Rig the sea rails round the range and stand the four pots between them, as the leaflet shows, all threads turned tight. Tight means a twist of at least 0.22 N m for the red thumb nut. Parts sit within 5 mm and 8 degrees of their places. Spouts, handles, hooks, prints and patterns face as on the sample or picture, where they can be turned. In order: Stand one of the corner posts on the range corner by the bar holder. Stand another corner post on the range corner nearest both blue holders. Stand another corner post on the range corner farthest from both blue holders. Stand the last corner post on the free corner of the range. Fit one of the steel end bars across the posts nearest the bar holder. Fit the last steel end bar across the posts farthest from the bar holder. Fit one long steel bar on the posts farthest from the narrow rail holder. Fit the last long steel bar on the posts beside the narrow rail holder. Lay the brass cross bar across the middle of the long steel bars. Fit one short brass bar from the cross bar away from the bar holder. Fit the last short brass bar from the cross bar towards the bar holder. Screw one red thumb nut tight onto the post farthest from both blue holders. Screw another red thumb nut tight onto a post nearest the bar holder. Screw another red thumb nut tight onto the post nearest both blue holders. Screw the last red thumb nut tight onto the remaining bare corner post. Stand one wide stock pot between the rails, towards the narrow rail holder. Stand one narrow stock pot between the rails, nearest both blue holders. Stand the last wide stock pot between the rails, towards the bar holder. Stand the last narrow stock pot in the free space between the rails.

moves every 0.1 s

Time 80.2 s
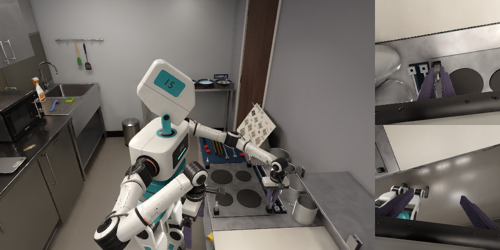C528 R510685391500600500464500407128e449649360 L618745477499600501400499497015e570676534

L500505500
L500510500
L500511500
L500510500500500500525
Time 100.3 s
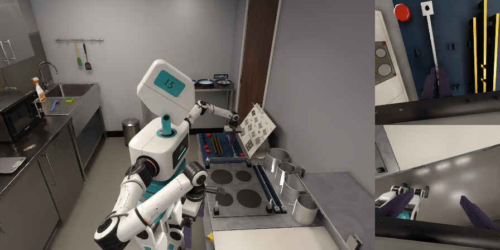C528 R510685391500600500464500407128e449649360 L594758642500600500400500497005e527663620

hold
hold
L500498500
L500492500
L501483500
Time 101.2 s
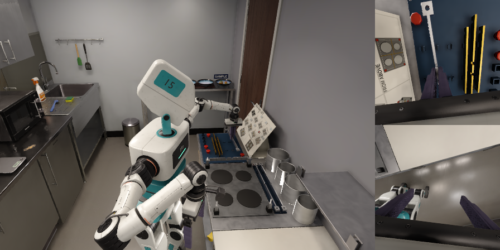C528 R510685391500600500464500407128e449649360 L594740642500600501401500487005e523658622

L499457495499489500500
L498460488499489500500e492496504
L497473472500489500500
L497487456500488500500
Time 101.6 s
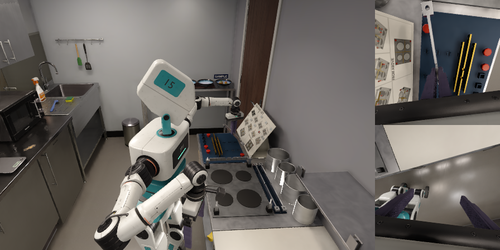C528 R510685391500600500464500407128e449649360 L593726633500600501405501469005e519655623

L495496448500488501500
L495499446499488500500
L495500445499488500500
L495500445499488500500
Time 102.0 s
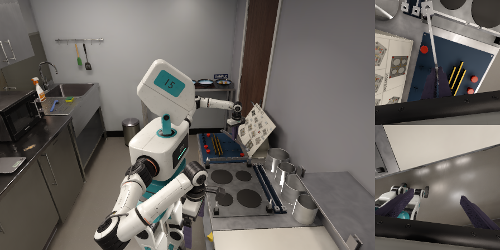C528 R510685391500600500464500407128e449649360 L591726610500600502413501451005e517654624

L495500445499488500500
L496500445499488500500
L496500446499488500500
L495500446499488500500
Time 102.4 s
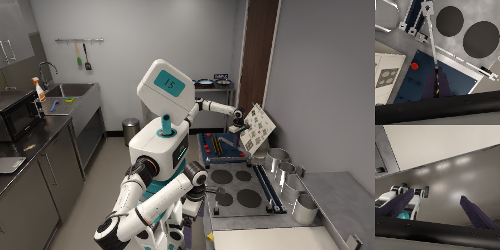C528 R510685391500600500464500407128e449649360 L589726586500600501424501436005e522657622

L495499446499489500500
L495499447499489500500
L495499446499488500500
L495499446499488500500e531514481
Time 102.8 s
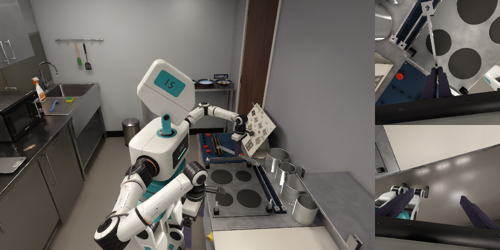C528 R510685391500600500464500407128e449649360 L587726561500600501437501423005e534664617

L495499446499488500500
L496499447499488500500
L495500447499488500500
L495499446500488500500
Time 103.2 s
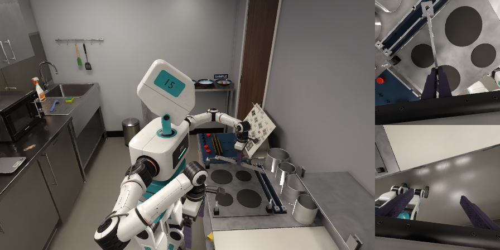C528 R510685391500600500464500407128e449649360 L585726538500600501452501412005e549671605

L495499446500488500500
L495499446499488500500
L495499447499488500500e525503459
L495499447499488500500e523496458
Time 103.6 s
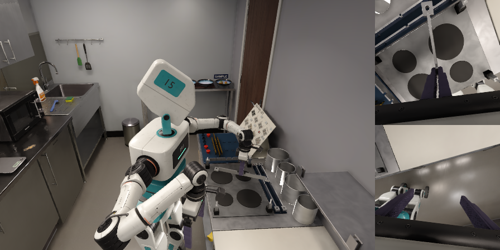C528 R510685391500600500464500407128e449649360 L583726514499600501470501405005e562675586

L496499446499489500500e521492456
L495499446499489500500e518491454
L495499447499488499500e514494452
L495500448499488499500
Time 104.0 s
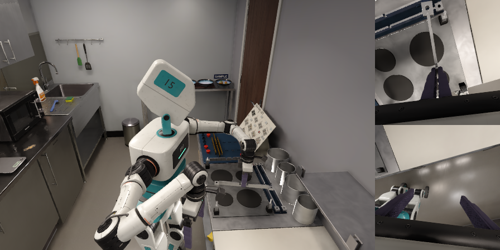C528 R510685391500600500464500407128e449649360 L582726493500600500485500401005e570672565

L496504453499489500500
L497509461500489500500
L498513476500491500500
L499514490499495499500
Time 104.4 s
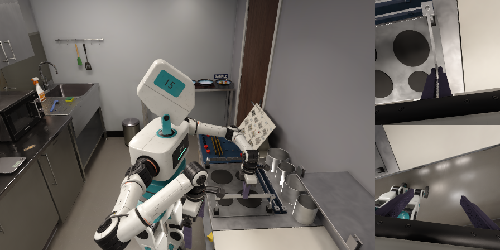C528 R510685391500600500464500407128e449649360 L580731475500600501503501400005e572674549

L500508498499498500500
L500502501
L500499501500500500500
hold
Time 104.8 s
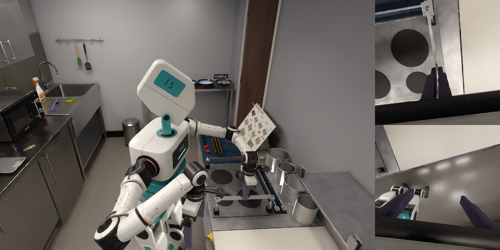C528 R510685391500600500464500407128e449649360 L580733475500600500504500400005e571675549

L500499500
L500501500
L499503499
L499505499
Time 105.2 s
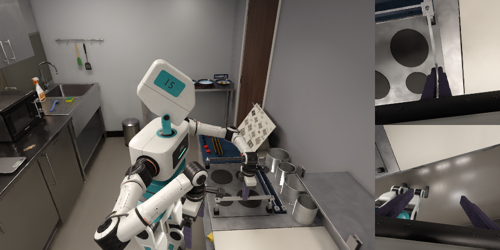C528 R510685391500600500464500407128e449649360 L580734475500600500504500400005e571676549

L500505500
L500505500
L500505500
hold
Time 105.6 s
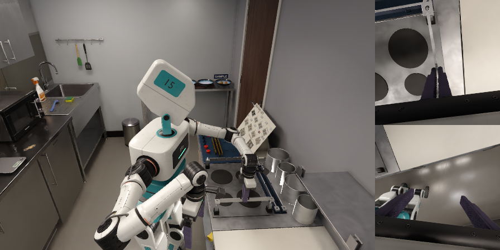C528 R510685391500600500464500407128e449649360 L580736475500600500504500400005e571677549

hold
hold
L500505500
L500511500
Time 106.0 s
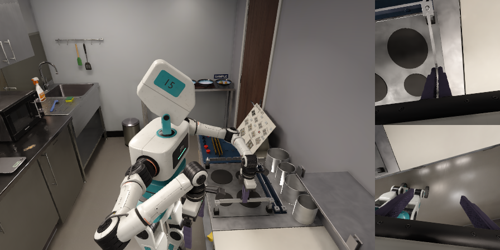C528 R510685391500600500464500407128e449649360 L580737475500600500504500400005e571678549

L500514501
L500513500500499500522
L499508500
hold
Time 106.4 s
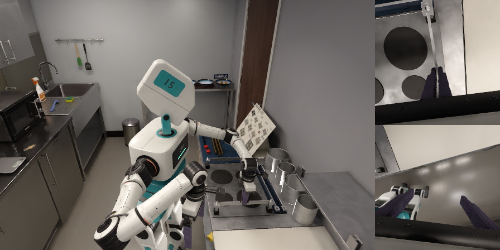C528 R510685391500600500464500407128e449649360 L580742475499600500505500400009e570680549

hold
hold
hold
L500498500
L501492500
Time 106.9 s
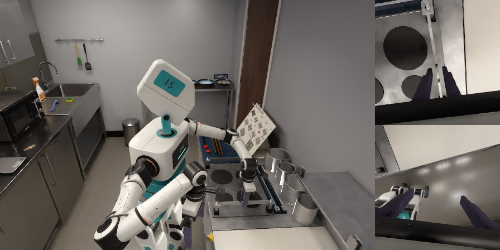C528 R510685391500600500464500407128e449649360 L580743475499600500505500400027e570680549

L501485500500501500500
L500481500500505500500
L499480500500510501500
L502480501500514501500
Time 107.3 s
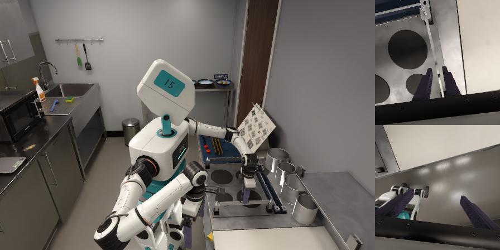C528 R510685391500600500464500407128e449649360 L580735475499600500497500400027e571676549

L504481502500517501500
L509485505501518502500
L513489507501518502500
L517493508500518502500
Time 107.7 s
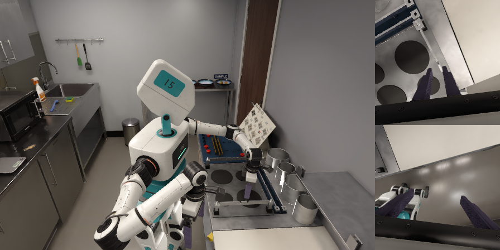C528 R510685391500600500464500407128e449649360 L584728477497600501470500405027e572672549

L520497509501518501500
L522500510501518501500
L523500511501518501500
L523500512501518501500
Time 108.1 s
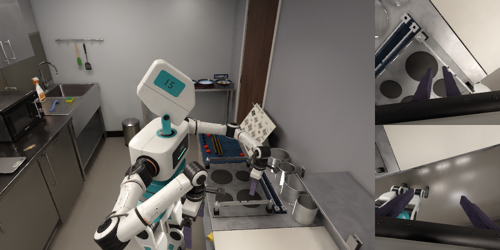C528 R510685391500600500464500407128e449649360 L593727481495600503445500417027e572670549

L523500511501519501500
L523500511501519501500
L523500511501518501500
L524500511501518500500
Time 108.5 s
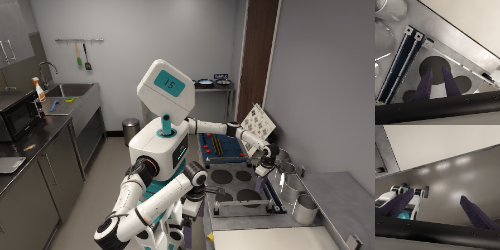C528 R510685391500600500464500407128e449649360 L604727487494600506424500435027e573668548

L524500510502519500500
L524500510502519500500
L523500511501518500500
L523500511501518500500
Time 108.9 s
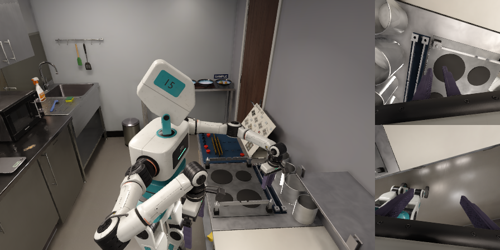C528 R510685391500600500464500407128e449649360 L614727491496599510409500460027e573665545

L524500511502518500500
L523501510502519500500
L521503509502518500500
L517509508501514500500
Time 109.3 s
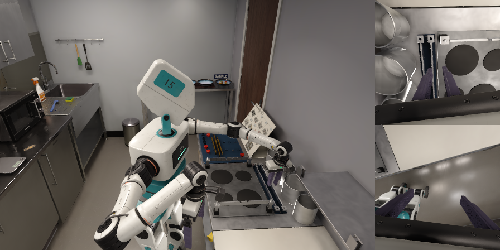C528 R510685391500600500464500407128e449649360 L623728496498599513401500483027e572664540

L513515506501510500500
L508524504
L504529501500501499500
L501525500
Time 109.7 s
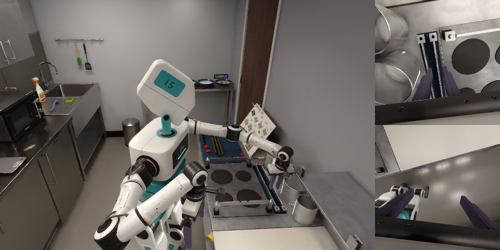C528 R510685391500600500464500407128e449649360 L628738498499599515400500495027e572668537

L500518500
L500510500
hold
hold
hold
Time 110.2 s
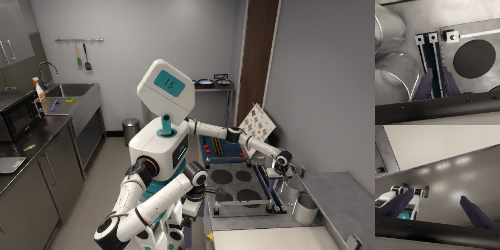C528 R510685391500600500464500407128e449649360 L628743498500599514400500495027e571670537

L500502508501500500500
L500504516502501500500
L499507526503501500500
L499510533504500501500
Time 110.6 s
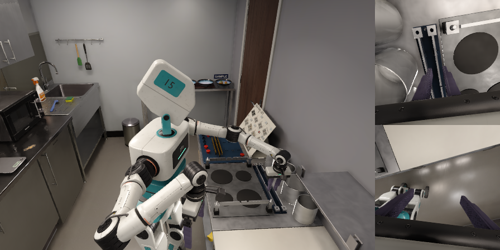C528 R510685391500600500464500407128e449649360 L628744505500599517400501496027e572671543

L499511536504500501500
L499511536504500500500
L499510536504500500500
L499510533504500501500
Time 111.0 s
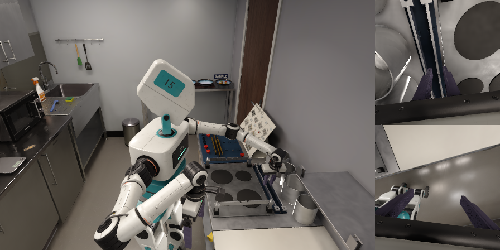C528 R510685391500600500464500407128e449649360 L627749521500597523400500496027e572673554

L500514523
L500517512501500500500
L500516505501500500500
L500514501
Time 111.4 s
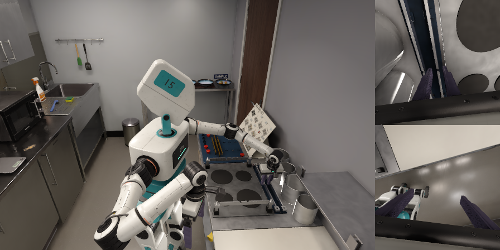C528 R510685391500600500464500407128e449649360 L627756528499597526400500496027e571676557

L500508499
hold
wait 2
L500500500500500500472
hold
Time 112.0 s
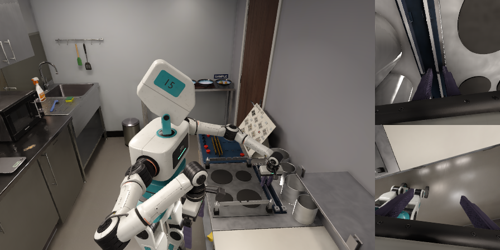C528 R510685391500600500464500407128e449649360 L627758528499597526400500496027e571677556

hold
hold
hold
hold
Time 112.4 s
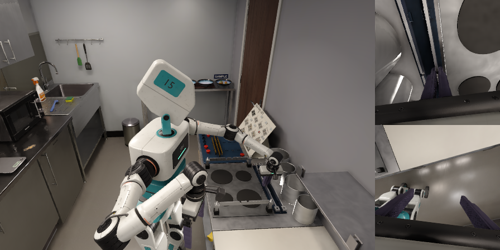C528 R510685391500600500464500407128e449649360 L627758528499597526400500496006e571677556

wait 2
L501496500
L501489500
L501478500
L501467500
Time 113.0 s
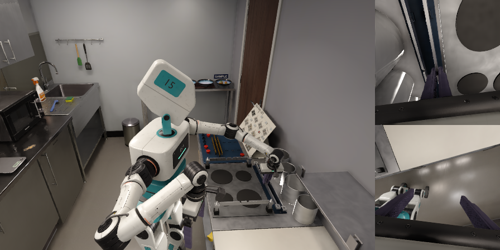C528 R510685391500600500464500407128e449649360 L627752528499597526400500496006e571675558

L500460499
L499458499
L498457500
L496457500
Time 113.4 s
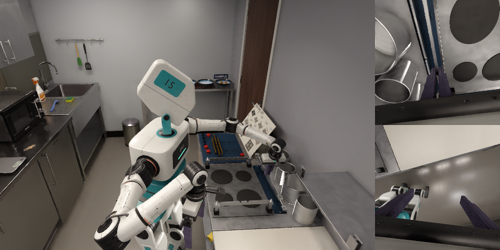C528 R510685391500600500464500407128e449649360 L627734528499597526400500496006e572667560

L484465499
L467478499
L455489499
L449495498e493493528
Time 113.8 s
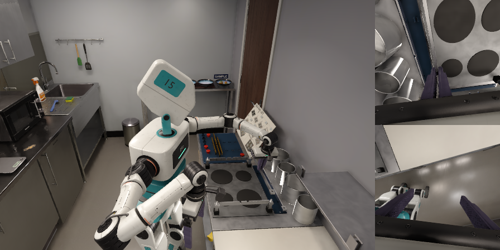C528 R510685391500600500464500407128e449649360 L612725527500597526400501496006e570663570

L447499498e493489525
Re500499500 L447500497e493490519
L447500497e494496516
L447500498e495501512
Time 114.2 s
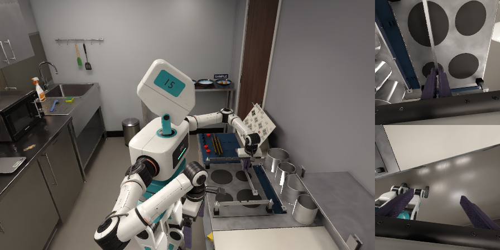C528 R510685391500600500464500407128e449649360 L588725526500597526400501496006e567659579

L447500498e496500508
L447500498e497491505
L446500497e499490502
L446499497e501497497
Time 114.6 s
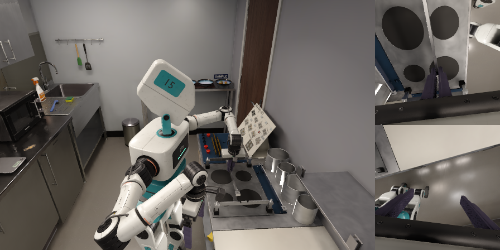C528 R510685391500600500464500407128e449649360 L565725525500597526400501496006e565657582

L447500498e502498494
Re500501500 L448501498e504500490
L455506498e506506488
L468515497e506509487
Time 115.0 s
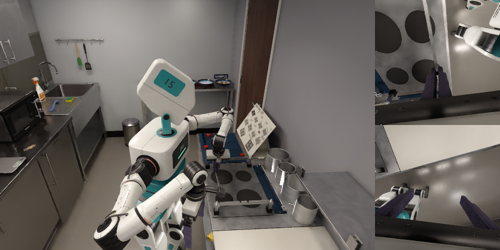C528 R510685391500600500464500407128e449648360 L545727524500597526400501496006e567658579

L480522498e504511491
L492519499
L498512499
L500504500
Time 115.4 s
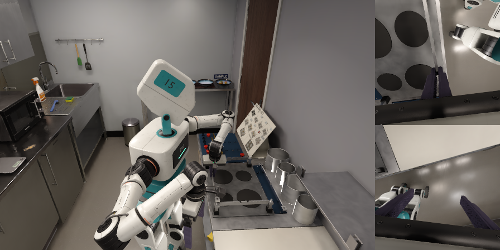C528 R510685391500600500464500407128e449649360 L541735524499597526400500496006e568662576

hold
hold
hold
L499501499
L499503499
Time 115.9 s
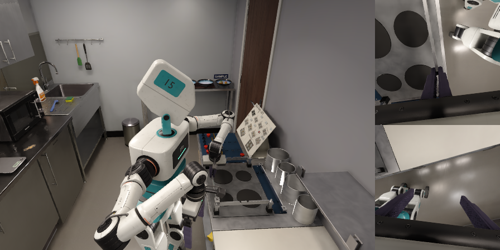C528 R510685391500600500464500407128e449649360 L541735524499597526400500496006e568662576

L499504500
L500505500500499500500
L500505500
L500505499
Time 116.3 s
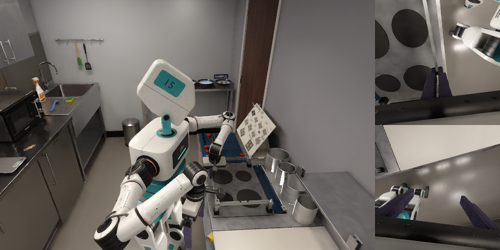C528 R510685391500600500464500407128e449649360 L541738524499596528400500496006e569664575

hold
hold
hold
L499495499
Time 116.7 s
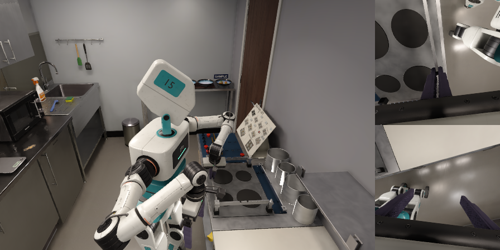C528 R510685391500600500464500407128e449649360 L541738524499596527400500496006e568664575

L499491499
L500492500
L500496500
L499500500
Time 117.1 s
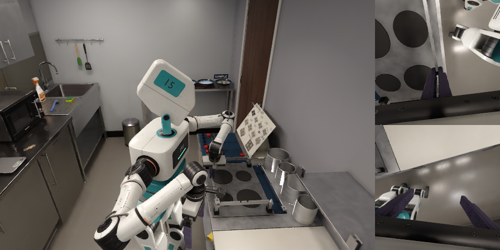C528 R510685391500600500464500407128e449649360 L541736524499597526400500495006e568663576

L499503500
L500505500
L500505499
L500503499
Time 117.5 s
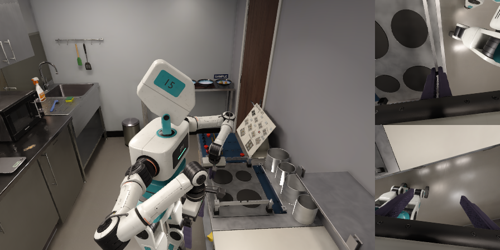C528 R510685391500600500464500407128e449649360 L541738524499596527400500495006e568664575

hold
hold
L500495499
L500490499
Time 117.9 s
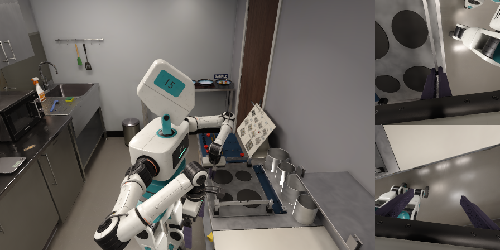C528 R510685391500600500464500407128e449649360 L541737523499596526400500496006e568664575

L501492500
L502496500500501500500
L501500500
L500504500
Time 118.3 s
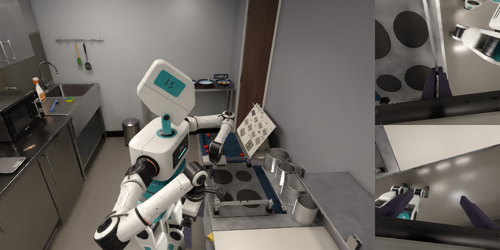C528 R510685391500600500464500407128e449649360 L541737524499597526400500497006e568663576

L500505500
L500504500
L500503500
hold
hold
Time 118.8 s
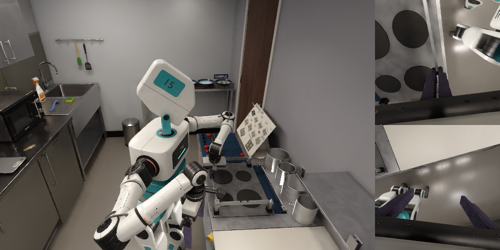C528 R510685391500600500464500407128e449649360 L541738524499596526400500496006e568664576

L499500500499500500500
L499497500498500500500
L499495500497500500500
L499494501
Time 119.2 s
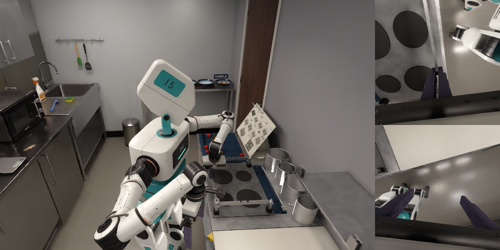C528 R510685391500600500464500407128e449649360 L541737524499597524400500497006e568664577

L500496500
hold
L500498500
hold
hold
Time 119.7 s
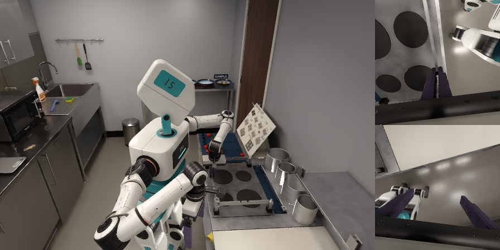C528 R510685391500600500464500407128e449649360 L541736524499597524400500496006e567663578

hold
hold
L500498500
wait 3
L500502500
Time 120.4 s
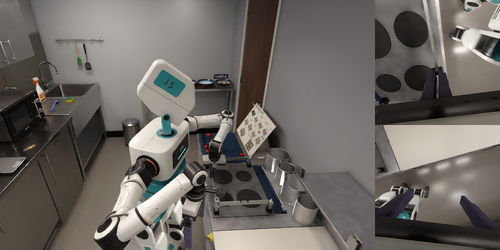C528 R510685391500600500464500407128e449649360 L541736524499597524400500496006e567663578

L500504500
L500505500
L500505500
L500503500
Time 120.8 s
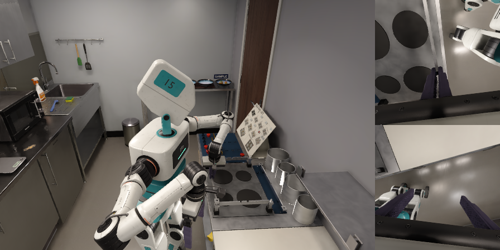C528 R510685391500600500464500407128e449649360 L541738524499597524400500496006e567665578

hold
hold
L500502500
L500506500
